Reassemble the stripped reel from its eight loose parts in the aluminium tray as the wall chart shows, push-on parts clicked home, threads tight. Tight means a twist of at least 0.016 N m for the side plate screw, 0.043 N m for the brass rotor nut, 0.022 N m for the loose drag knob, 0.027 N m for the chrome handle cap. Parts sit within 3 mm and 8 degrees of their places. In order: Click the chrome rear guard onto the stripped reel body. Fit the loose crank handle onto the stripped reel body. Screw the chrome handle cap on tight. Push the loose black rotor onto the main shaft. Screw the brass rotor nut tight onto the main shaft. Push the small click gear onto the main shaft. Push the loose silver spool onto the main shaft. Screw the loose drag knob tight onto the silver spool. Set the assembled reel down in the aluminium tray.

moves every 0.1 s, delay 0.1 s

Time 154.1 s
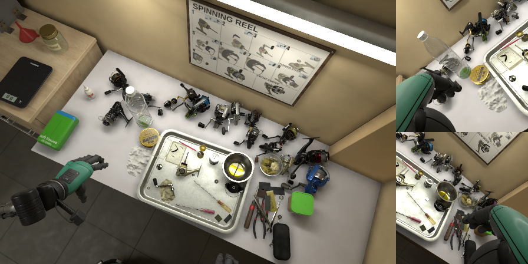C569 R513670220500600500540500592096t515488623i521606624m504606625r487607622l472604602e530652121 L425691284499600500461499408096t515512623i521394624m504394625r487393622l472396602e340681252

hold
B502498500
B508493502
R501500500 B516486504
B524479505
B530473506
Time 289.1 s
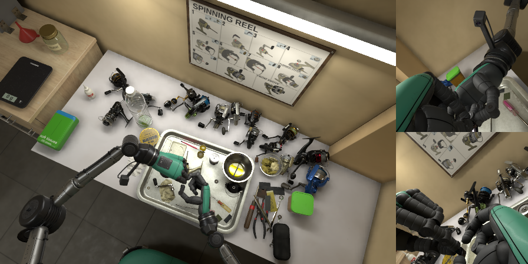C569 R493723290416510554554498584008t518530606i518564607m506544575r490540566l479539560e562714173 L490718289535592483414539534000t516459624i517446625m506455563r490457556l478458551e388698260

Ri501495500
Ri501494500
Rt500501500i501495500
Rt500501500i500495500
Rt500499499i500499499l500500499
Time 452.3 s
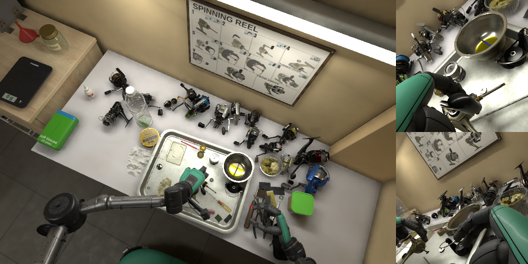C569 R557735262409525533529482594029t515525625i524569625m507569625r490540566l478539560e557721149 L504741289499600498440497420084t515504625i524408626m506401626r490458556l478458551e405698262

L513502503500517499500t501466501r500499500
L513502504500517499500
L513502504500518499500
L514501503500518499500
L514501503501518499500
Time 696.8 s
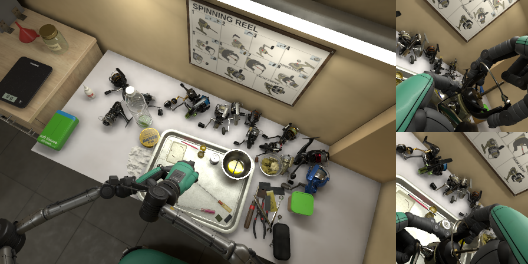C569 R493696286511599495544500590056t515509624i523584625m505576625r490543556l478542551e546649216 L488708280588507453454490412094t515505624i524397625m506396625r490460566l479461559e359701243

hold
hold
hold
hold
hold
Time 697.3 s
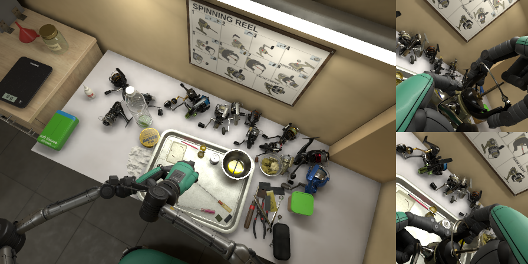C569 R493696286511599494544500590056t515509624i523584625m505576625r490543556l478542551e546649216 L488708280588507453454490412096t516508623i524394624m506393625r490460566l479461559e359701243

Lt501500500
hold
hold
hold
hold
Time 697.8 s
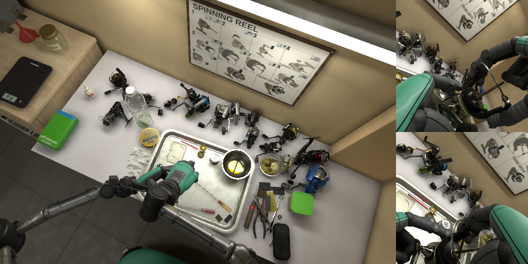C569 R493696286511599495544500590056t515509624i523584625m505576625r490543556l478542551e546649216 L488708280588507453454490412096t516507623i524394624m506393625r490460566l479461559e359701243

hold
Rt502527496
hold
hold
hold
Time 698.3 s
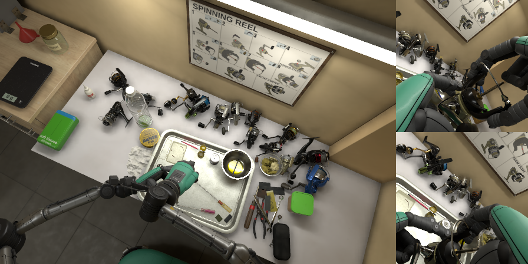C569 R493696286511599495544500590056t515509624i523584625m505576625r490543556l478542551e546649216 L488708280588507453454490412096t516507623i524394624m506393625r490460566l479461559e359701243

hold
hold
hold
hold
hold
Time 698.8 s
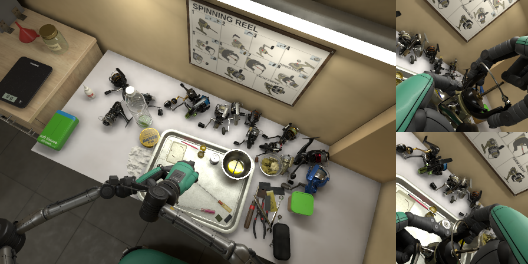C569 R493696286511599495544500590056t515509624i523584625m505576625r490543556l478542551e546649216 L488708280588507453454490412096t516507623i524394624m506393625r490460566l479461559e359701243

hold
hold
hold
hold
hold
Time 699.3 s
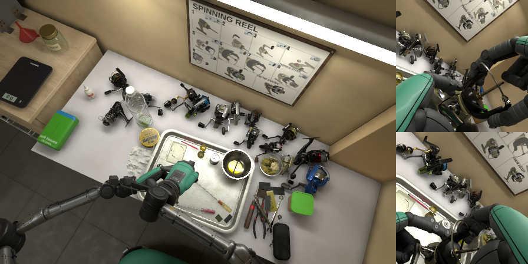C569 R493696286511599495544500590056t515509624i523584625m505576625r490543556l478542551e546649216 L488708280588507453454490412096t516507623i524394624m506393625r490460566l479461559e359701243

hold
hold
hold
hold
hold
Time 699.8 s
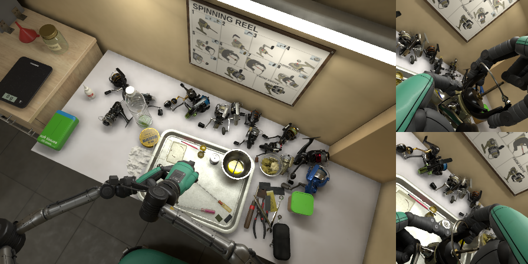C569 R493696286511599495544500590056t515509624i523584625m505576625r490543556l478542551e546649216 L488708280588507453454490412096t516507623i524394624m506393625r490460566l479461559e359701243

hold
hold
hold
hold
hold
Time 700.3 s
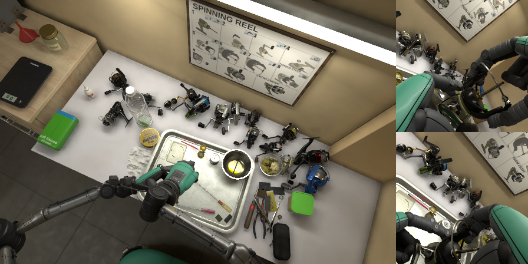C569 R493696286511599495544500590056t515509624i523584625m505576625r490543556l478542551e546649216 L488708280588507453454490412096t516507623i524394624m506393625r490460566l479461559e359701243

hold
hold
hold
hold
hold
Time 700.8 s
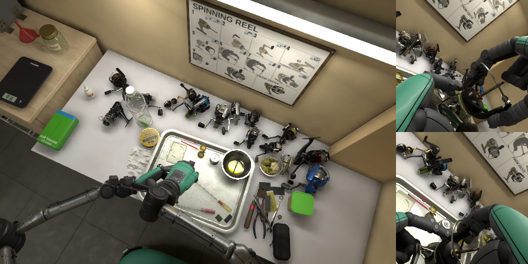C569 R493696286511599495544500590056t515509624i523584625m505576625r490543556l478542551e546649216 L488708280588507453454490412096t516507623i524394624m506393625r490460566l479461559e359701243

hold
hold
hold
hold
hold
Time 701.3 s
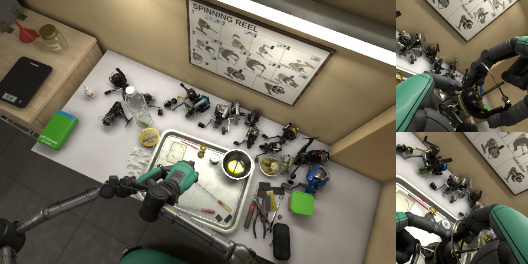C569 R493696286511599495544500590056t515509624i523584625m505576625r490543556l478542551e546649216 L488708280588507453454490412096t516507623i524394624m506393625r490460566l479461559e359701243

hold
hold
hold
hold
hold
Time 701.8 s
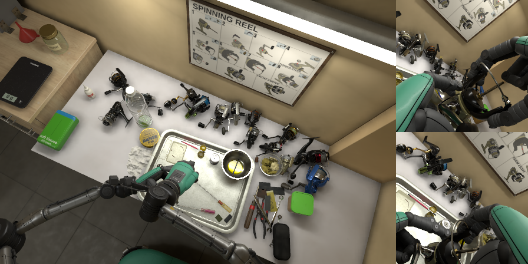C569 R493696286511599495544500590056t515509624i523584625m505576625r490543556l478542551e546649216 L488708280588507453454490412096t516507623i524394624m506393625r490460566l479461559e359701243

hold
L500499499501499502500
L500498499501499504500
L499497499502499504500
L498498500502499505500
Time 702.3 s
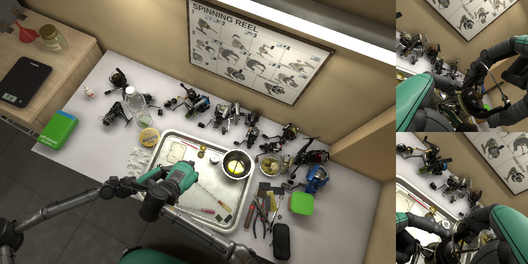C569 R493696286511599495544500590056t514509624i523584625m505576625r490543556l478542551e546649216 L488708280588510454455490411096t516507623i524394624m506393625r490460566l479461559e358697245

L498498499502499505500
L498497500502499505500
L499498499501499505500
L498498500502499505500
L498498500502499505500e498471509
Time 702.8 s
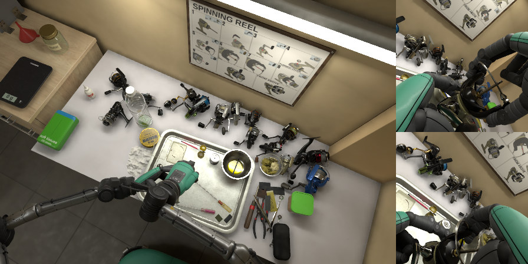C569 R493696286511599494544500590056t513509624i523584625m505577625r490543556l478542551e546649216 L487707280588518457458489410096t516507623i524394624m506393625r490460566l479461559e357687248

Rt506527496 L498498500502499505500
L497497501502499506500
L498497500502499506500
L498497500e499484502
Le500495500
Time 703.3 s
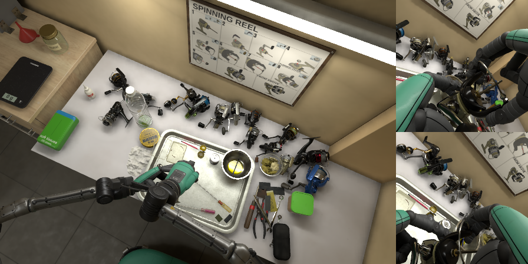C569 R493696286511599494544500590056t514509624i523584625m506577625r490543556l478542551e546649216 L486707280587526458460489409096t516507623i524394624m506393625r490460566l479461559e357673252

hold
hold
hold
hold
hold
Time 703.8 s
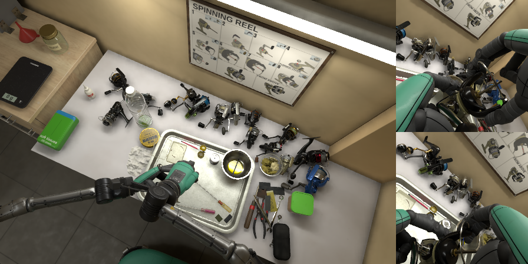C569 R493696286510599494544500590056t514509624i523584625m506577625r490543556l478542551e546649216 L486707280587526459460489409096t516507623i524394624m506393625r490460566l479461559e357674251

Lt502500499
hold
Lt502500500
hold
hold
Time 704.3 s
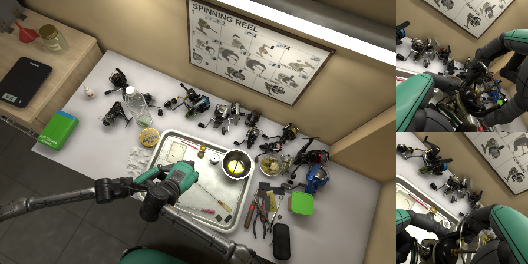C569 R493696286511599494544500590056t514509624i523584625m506577625r490543556l478542551e546649216 L486707280587526459460489409096t516507623i524394624m506393625r490460566l479461559e357674251

Lt502500500
hold
hold
hold
hold
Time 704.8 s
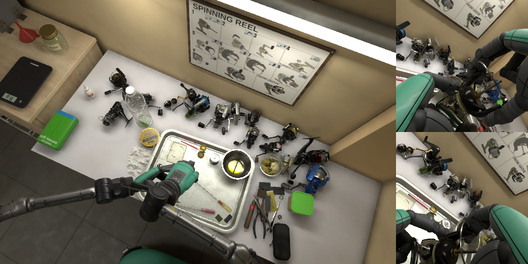C569 R493696286510599494544500590056t514509624i523584625m506577625r490543556l478542551e546649216 L486707280587526459460489409096t517507623i524394624m506393625r490460566l479461559e357674251

hold
hold
Rt506527496
hold
hold
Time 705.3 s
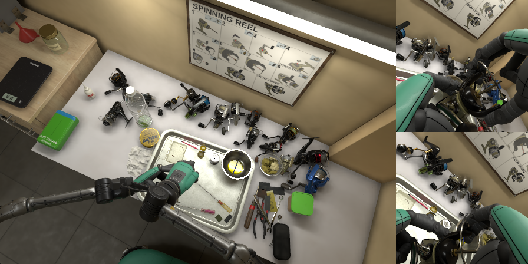C569 R493696286511599494544500590056t514509624i523584625m506577625r490543556l478542551e546649216 L486707280587526459460489409096t517507623i524394624m506393625r490460566l479461559e357674251

hold
hold
hold
hold
hold
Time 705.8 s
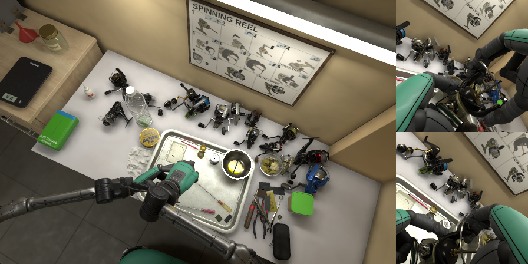C569 R493696286510599494544500590056t515509624i523584625m506577625r490543556l478542551e546649216 L486707280587526459460489409096t517507623i524394624m506393625r490460566l479461559e357674251

hold
hold
hold
hold
hold
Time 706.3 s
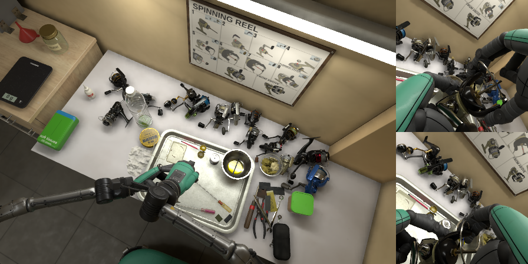C569 R493696286510599494544500590056t515509624i523584625m506576625r490543556l478542551e546649216 L486707280587526459460489409096t517507623i524394624m506393625r490460566l479461559e357674251

hold
hold
hold
hold
hold
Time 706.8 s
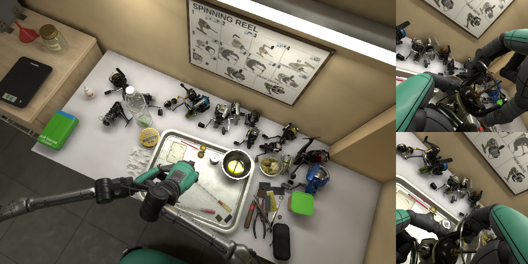C569 R493696286510599494544500590056t515509624i523584625m506576625r490543556l478542551e546649216 L486707280587526459460489409096t517507623i524394624m506393625r490460566l479461559e357674251

hold
hold
hold
hold
hold
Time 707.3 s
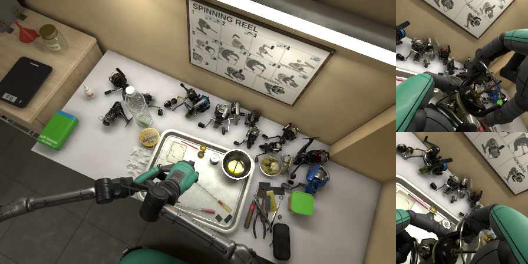C569 R493696286510599494544500590056t515509624i523584625m506576625r490543556l478542551e546649216 L486707280587526459460489409096t517507623i524394624m506393625r490460566l479461559e357674251

hold
hold
hold
hold
hold
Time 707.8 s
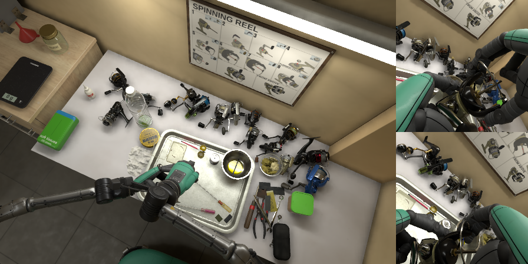C569 R493696286510599494544500590056t515509624i523584625m506576625r490543556l478542551e546649216 L486707280587526459460489409096t517507623i524394624m506393625r490460566l479461559e357674251

hold
hold
hold
hold
hold
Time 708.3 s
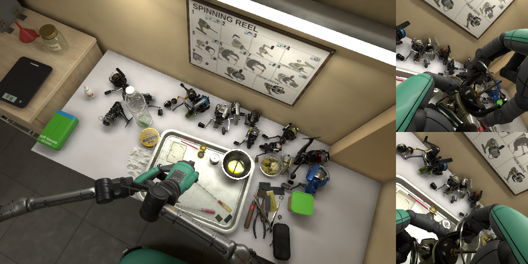C569 R493696286510599494544500590056t515509624i523584625m506576625r490543556l478542551e546649216 L486707280587526459460489409096t517507623i524394624m506393625r490460566l479461559e357674251

hold
hold
hold
hold
hold
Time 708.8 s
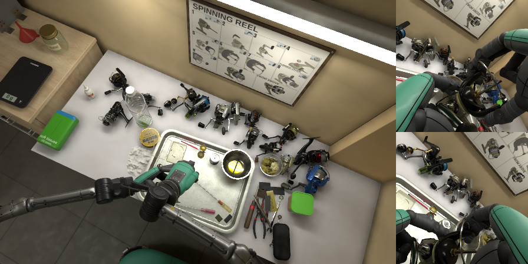C569 R493696286510599494544500590056t515509624i523584625m506576625r490543556l478542551e546649216 L486707280587526459460489409096t517507623i524394624m506393625r490460566l479461559e357674251

hold
hold
hold
hold
hold
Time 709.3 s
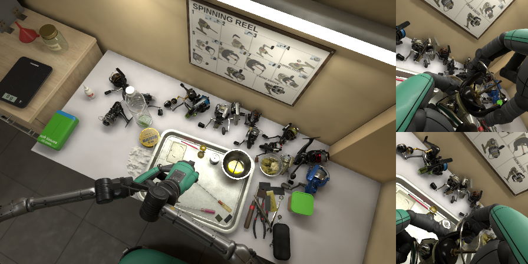C569 R493696286510599494544500590056t515509624i523584625m506576625r490543556l478542551e546649216 L486707280587526459460489409096t517507623i524394624m506393625r490460566l479461559e357674251

hold
hold
hold
hold
hold
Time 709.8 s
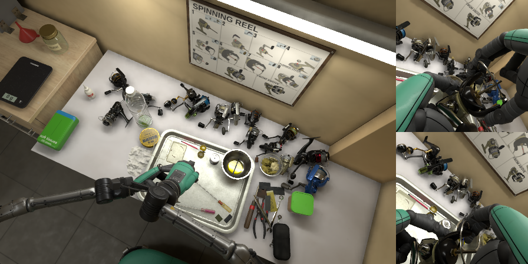C569 R493696286510599494544500590056t515509624i523584625m506576625r490543556l478542551e546649216 L486707280587526459460489409096t517507623i524394624m506393625r490460566l479461559e357674251

hold
hold
hold
hold
hold
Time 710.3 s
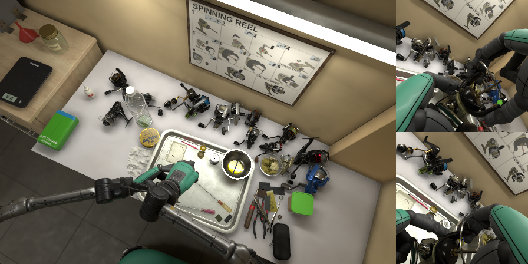C569 R493696286510599494544500590056t515509624i523584625m506576625r490543556l478542551e546649216 L486707280587526459460489409096t517507623i524394624m506393625r490460566l479461559e357674251

hold
hold
hold
hold
hold
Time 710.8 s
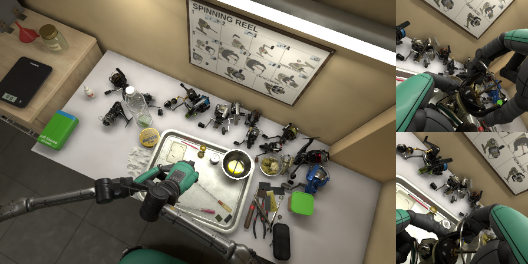C569 R493696286510599494544500590056t515509624i523584625m506576625r490543556l478542551e546649216 L486707280587526459460489409096t517507623i524394624m506393625r490460566l479461559e357674251

hold
hold
hold
hold
R501500499499500496500 L502500500499500499500
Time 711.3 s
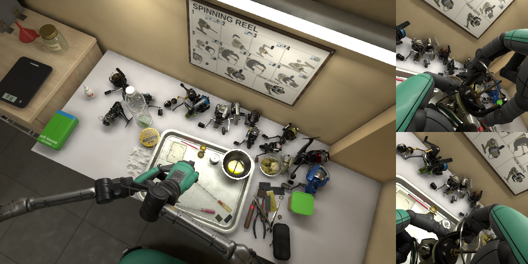C569 R493696286510599494544500590056t515509624i523584625m506576625r490543556l478542551e546649216 L486707280587526459460489409096t517507623i524394624m506393625r490460566l479461559e357674251

R502500499498500494500 L504501499498500496500e502509500
R503499499498500492500 L505501498498500494500e504513500
R503499499498501492500 L505501498498500493500t502500500e503513500
R503499499498500492500 L506501498498500493500e504511501
R503499498498500492500t503528496 L506501498497500493500e504510501
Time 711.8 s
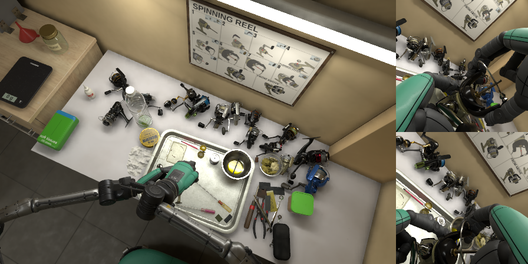C569 R495695286520598491544500590056t516509624i523584625m506576625r490543556l478542551e543647218 L489707279589517458459490409096t517507623i524394624m506393625r490460566l479461559e359679252

R504500498498500492500 L506502498497499494500e505511502
R504499499499500492500 L506500498497499494500e504510501
R504499499499500492500 L506501498498499494500
R503499499498500492500 L505501497498500493500
R503500498498500492500 L506501497498500493500
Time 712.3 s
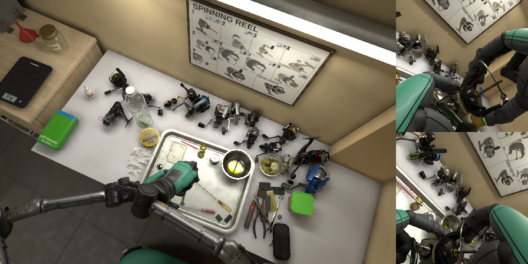C569 R497695285532594487543497590056t515509624i523584625m506576625r490543556l478542551e540646219 L492707278591504458459491409096t518507623i524394624m506393625r490460566l479461559e362684253

R503500499498500492500 L506500498497500493500
R504499499498500492500 L506501498497500494500t500501500
R503499499498500492500 L506501498498499494500
L504500498499496497500
L501499498499493499500
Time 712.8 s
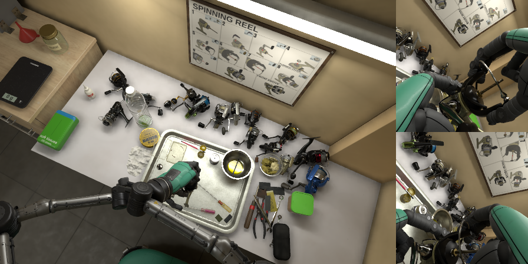C569 R499695284543589484543496590056t514509624i523584625m506576625r490543556l478542551e536645220 L495707277591492459458492409096t517508623i524394624m506393625r490460566l479461559e365688254

L498498498499492501500
L498499498499492502500
L499499498500492502500e497502497
R501500499 L499500499500492502500
L499499499499492501500
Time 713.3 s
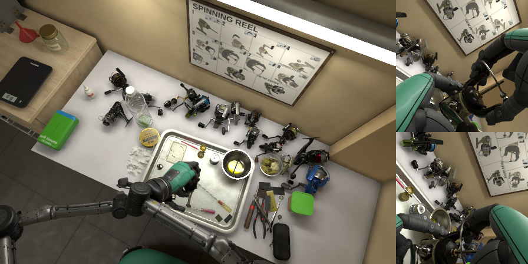C569 R499695284543589484543496590056t514509624i523584625m506576625r490543556l478542551e536645220 L495707277596492472471491405096t517508623i524394624m506393625r490460566l479461559e363691251

L499499499499492502500
L499499498500492502500
L499499498500493502500
L499500499500495501500
hold
